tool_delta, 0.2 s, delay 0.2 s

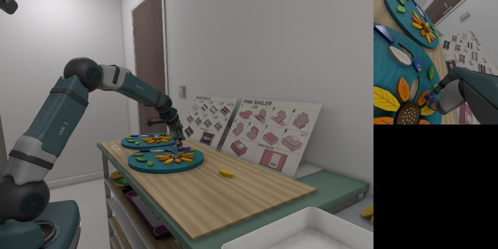R -35 290 1072, 25 97 -8, 24 2 97, 3, tips 15 31 124, 16 53 126, 6 44 67. Base. Camera 362, 0 17 98, 100 3 0

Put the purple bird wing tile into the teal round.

R616540468495502482497t502506499i501493498m500500500 B500500500
